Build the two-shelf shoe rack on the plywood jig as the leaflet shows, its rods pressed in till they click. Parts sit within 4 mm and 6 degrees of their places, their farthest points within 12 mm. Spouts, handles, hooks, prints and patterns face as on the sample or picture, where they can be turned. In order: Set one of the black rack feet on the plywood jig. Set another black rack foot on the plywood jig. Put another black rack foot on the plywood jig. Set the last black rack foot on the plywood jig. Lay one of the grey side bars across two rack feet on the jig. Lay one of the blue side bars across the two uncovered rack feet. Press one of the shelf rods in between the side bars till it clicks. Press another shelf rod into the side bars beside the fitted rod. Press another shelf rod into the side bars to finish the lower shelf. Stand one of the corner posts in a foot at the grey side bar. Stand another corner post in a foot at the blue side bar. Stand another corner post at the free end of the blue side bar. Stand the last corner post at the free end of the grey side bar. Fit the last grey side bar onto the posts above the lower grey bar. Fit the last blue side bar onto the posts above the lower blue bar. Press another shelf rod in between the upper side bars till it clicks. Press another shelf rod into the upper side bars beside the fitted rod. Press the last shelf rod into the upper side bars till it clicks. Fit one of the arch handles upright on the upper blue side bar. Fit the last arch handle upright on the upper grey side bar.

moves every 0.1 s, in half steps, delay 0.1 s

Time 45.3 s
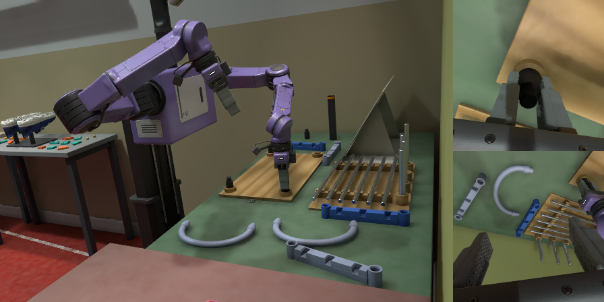C515 R501543514538592506486499599094e407528490 L537627572500600500520500598025e548541649

hold
hold
hold
hold
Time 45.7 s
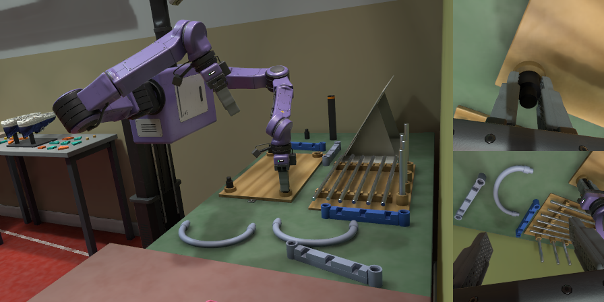C515 R501543514539592506486499599094e406528490 L537628572500600499520501598025e547541649

L500504500499500502518
hold
hold
hold
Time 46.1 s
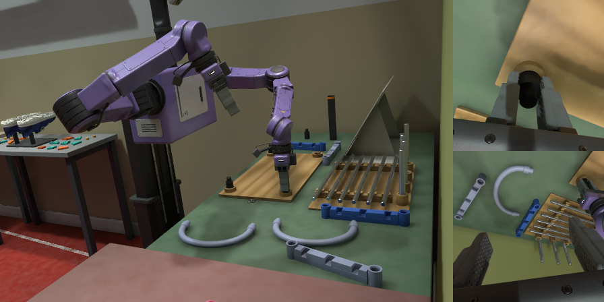C515 R501543514539592506486499599094e407528490 L537628572500600499520501598025e548541649

hold
L500502500
L500484500
L500454500501500498500
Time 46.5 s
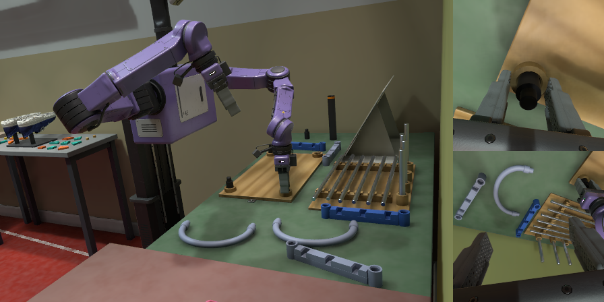C515 R501543514538592506486499599094e407528490 L537628572499600499520501598043e547542650

L502434507e506462514
L503432519e510464532
L508444548500500500510
L514456578
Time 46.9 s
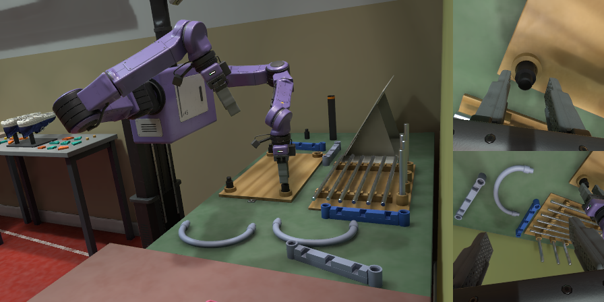C515 R501543514539592506486499599094e406528490 L537619574500600499520501598043e548537652

L521464605e514470608
L524468623e507474624
L528472632e499478634
L530474635e487484638
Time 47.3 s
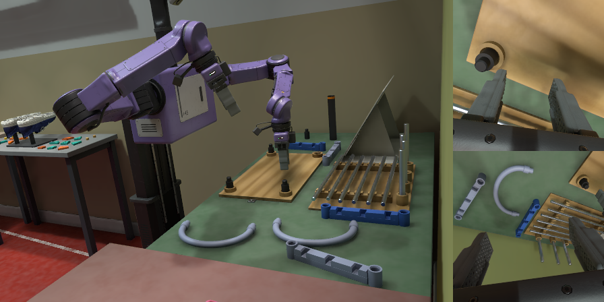C515 R501543514538592506486499599094e407528490 L541612594501600499520501598053e551531674

L531478635e476490641
L533482636e464498639
L535484636e452502636
L537486637e441504633
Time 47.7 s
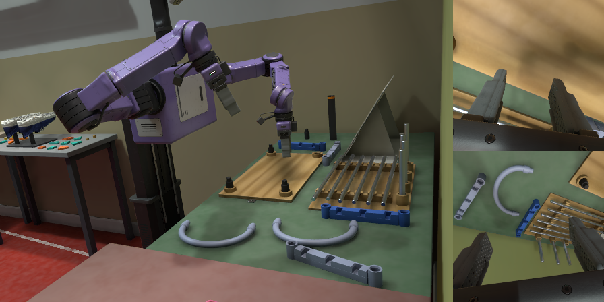C515 R501543514538592506486499599094e406528490 L547608616500600499520501598053e546530697

L540488635e430512628
L540492635
L540496635
L542496636
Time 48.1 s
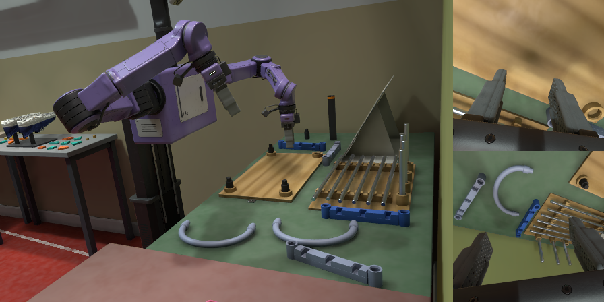C515 R501543514539592506486499599094e407528490 L554606638500600498520501598053e533532718

L544500636
L544502636
L544504636
L544506636
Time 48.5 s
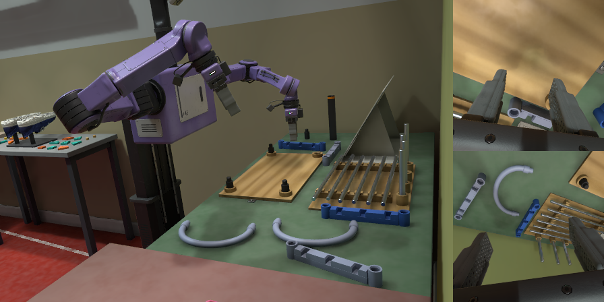C515 R501543514539592506486499599094e407528490 L560606658500600498520501598053e521535729

L544508636
L544510636e436512530
L544512636
L544512636502500501500
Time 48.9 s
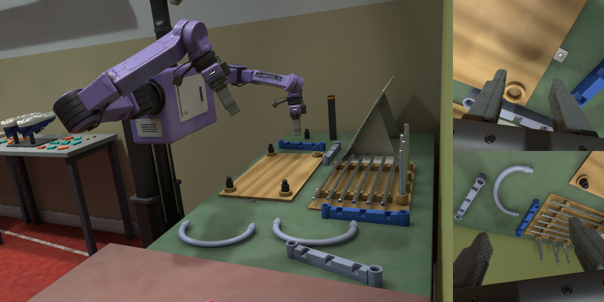C515 R501543514539592506486499599094e407528490 L567607680500600499520501598053e508539737

L544514634
L544516634
L544516634
L542518634
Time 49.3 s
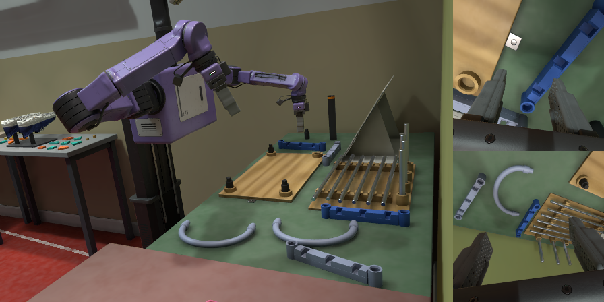C515 R501543514538592506486499599094e406528490 L575609703500600499520501598053e501540739

L540518633
L538520633
L538520635
L538520635
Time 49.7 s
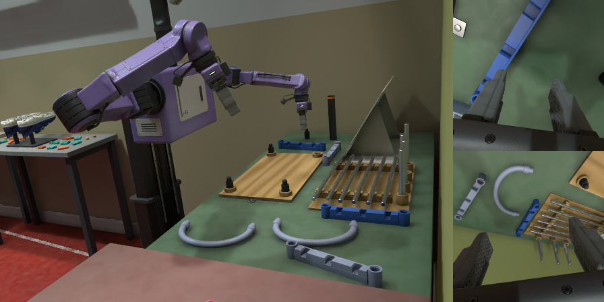C515 R501543514539592506486499599094e406528490 L581613725499600499520501598053e500540739

L538522635
L536522634
L531520622
L523516604
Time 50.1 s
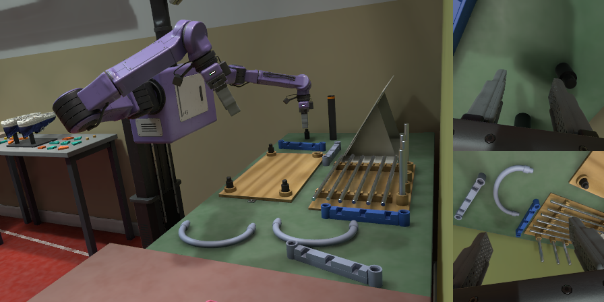C515 R501543514539592506486499599094e406528490 L587617747499600498520502598053e507539737

L517510575
L511504542
hold
hold
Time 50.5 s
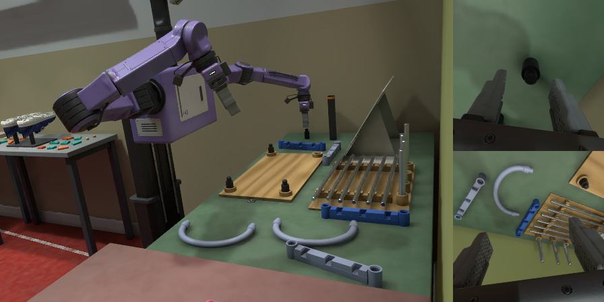C515 R501543514538592506486499599094e406528490 L590618759500600499520501598053e514538733

hold
hold
L502522501502500499500
L504542501
L501556502
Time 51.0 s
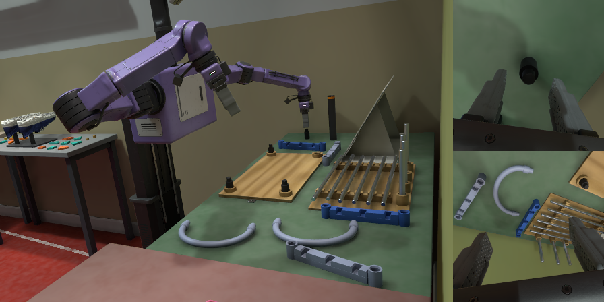C515 R501543514539592506486499599094e406528490 L590621759500600500520500598053e516538732

L501556502
L499548502
L499536502
L500522500
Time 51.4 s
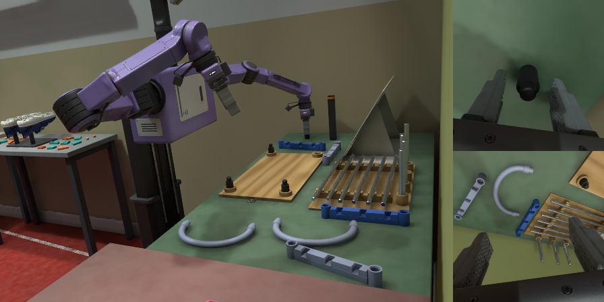C515 R501543514538592506486499599094e406528490 L591629760500600500520500598053e520538730

hold
hold
hold
L500500500500498500460
L500500500500498500460
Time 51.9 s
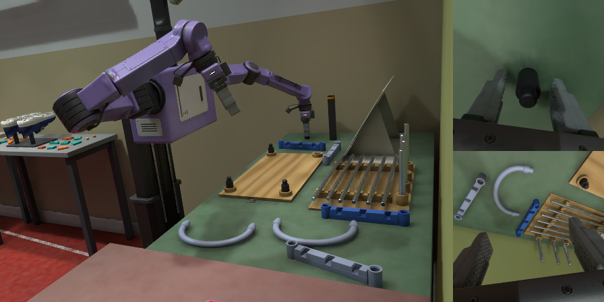C515 R501543514538592506486499599094e406528490 L591631760500600500520500598053e522539728

L500500500500500500460
L500500500502500501474
hold
L500500500500500500500
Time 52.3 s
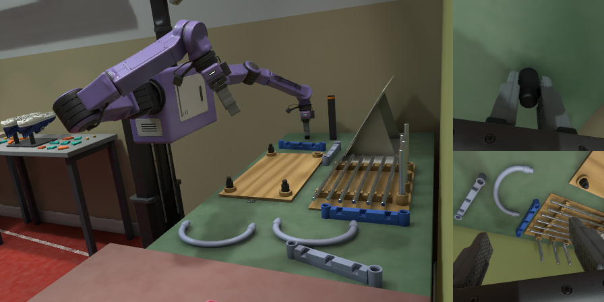C515 R501543514538592506486499599094e406528490 L591631760500600501520499598025e522539728

hold
hold
hold
hold
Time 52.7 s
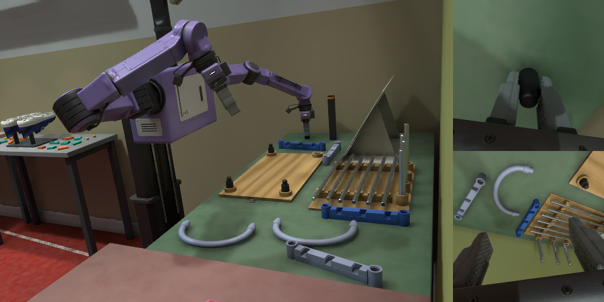C515 R501543514538592506486499599094e406528490 L591631760500600501520499598025e522539728

hold
L500484494
L501468482
L502458455
L505454427
L506454402
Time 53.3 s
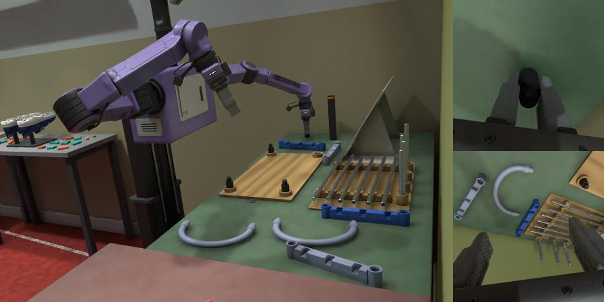C515 R501543514538592506486499599094e406528490 L591627757500600501519499598025e518538731

L506452388
L504454379
L503458376
L499464373
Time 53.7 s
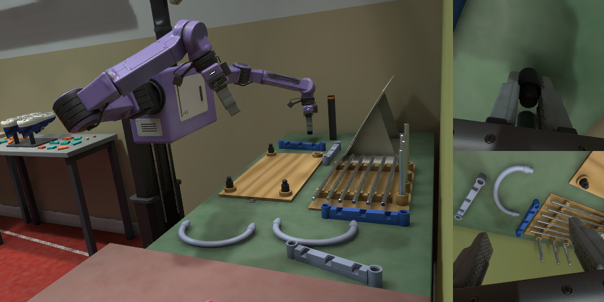C515 R501543514538592506486499599094e406528490 L592619737501600501520499598025e511539735

L496468372
L492476369
L490484369
L486494368
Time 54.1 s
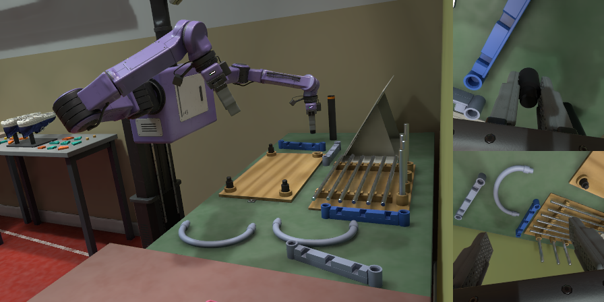C515 R501543514538592506486499599094e406528490 L591614715501600501520499598025e512538734

L484502369
L483510371
L483516371
L482524375
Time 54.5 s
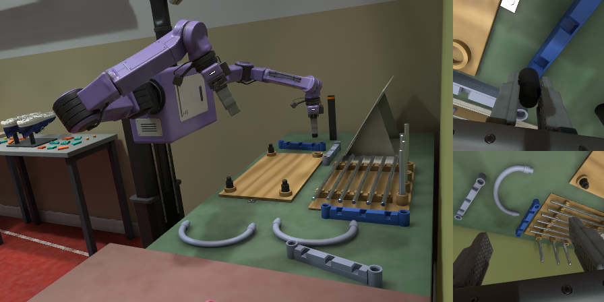C515 R501543514538592506486499599094e406528490 L589614693501600501520499598025e519535731

L481530379
L485528396e550490462
L487526418e540498467
L491516450e522502479
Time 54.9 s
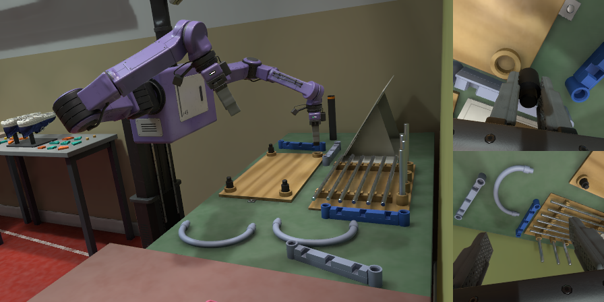C515 R501543514538592506486499599094e406528490 L586619674500600501520499598025e527533724

hold
L498502493
hold
hold
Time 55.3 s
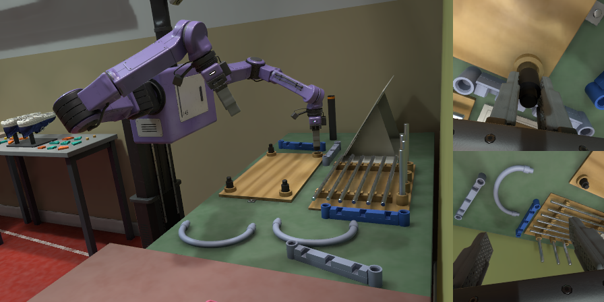C515 R501543514538592506486499599094e406528490 L585620669500600501520499598025e529533723

hold
L502512501498502501500
L502524501
L502532501
L500532500
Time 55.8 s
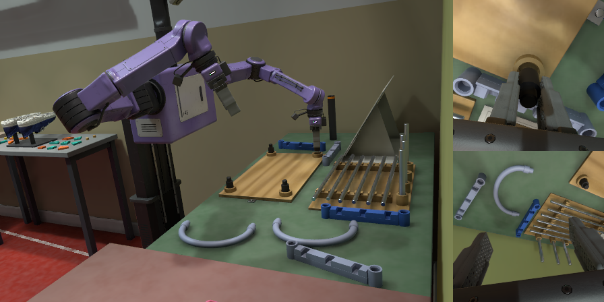C515 R501543514538592506486499599094e406528490 L585622669500600500520500598025e529534722

L500530500
L500528500
L500520500
hold
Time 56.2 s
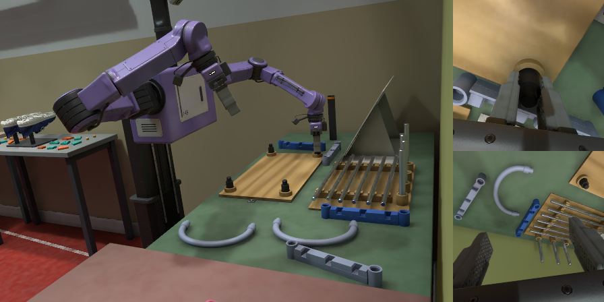C515 R501543514538592506486499599094e406528490 L586628669500600500520500598025e531534720

hold
hold
hold
L500504500499500502518
hold
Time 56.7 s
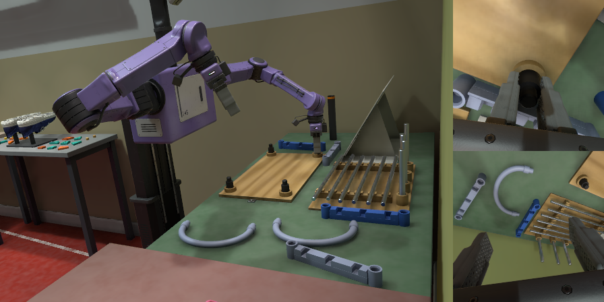C515 R501543514539592506486499599094e406528490 L586628669500600500520500598025e531534720

L500504500
hold
L498482499
L500450500
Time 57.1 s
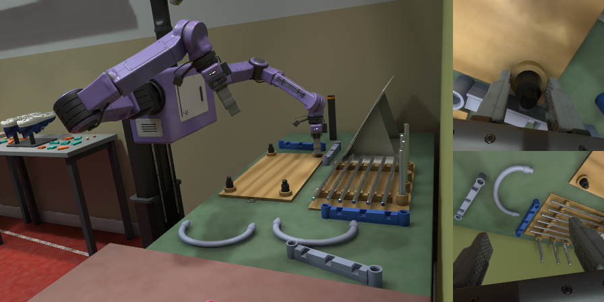C515 R501543514538592506486499599094e406528490 L586628669499600500520501598043e531534720

L502426499499512498500
L504422501499530498500
L504432501500550500500
L506450502499564502500
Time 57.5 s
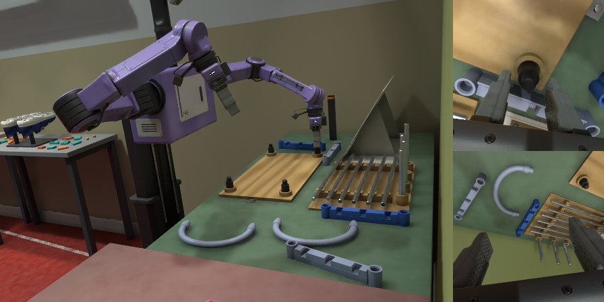C515 R501543514538592506486499599094e406528490 L586619669500600499526501596043e528533723

L508464502499570502500
L512476501499570502500
L512482501499570502507
L514486502499570502500
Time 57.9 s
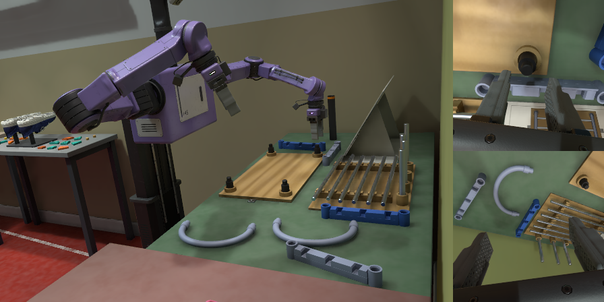C515 R501543514538592506486499599094e406528490 L587612670499600499561502580043e528532724

L512488501498570501500
L514490502500568500500
L514492502500568500500
L516494502500568500500e508504494
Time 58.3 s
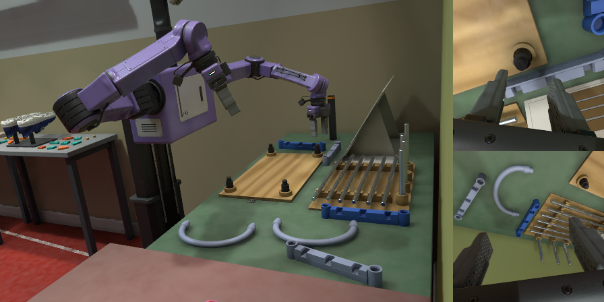C515 R501543514538592506486499599094e406528490 L589609670498600499587503549050e529531723

L520496501500570500500
L526500503501574498500
L533504501499578498500
L537508502499580498500
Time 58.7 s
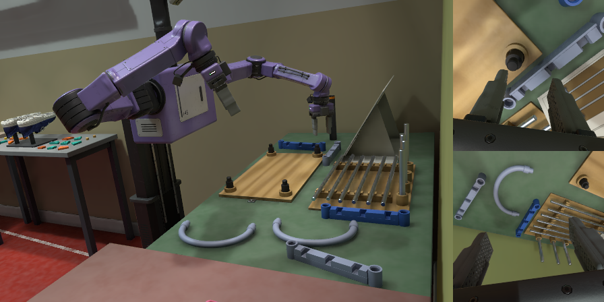C515 R501543514539592506486499599094e406528490 L593609670498600500600502505050e531531720

L541512501499576498500
L541516501499568496500
L535516501499552496500
L522510502499532498500
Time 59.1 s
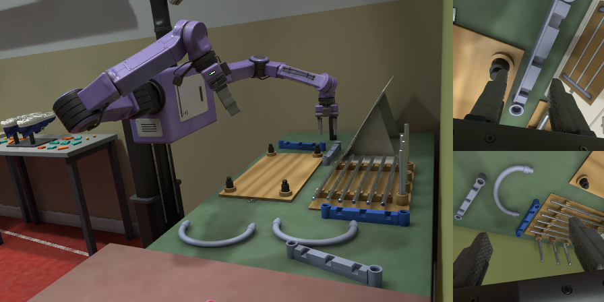C515 R501543514538592506486499599094e406528490 L600611670499600500593501463050e535532716

hold
L502500501
hold
hold
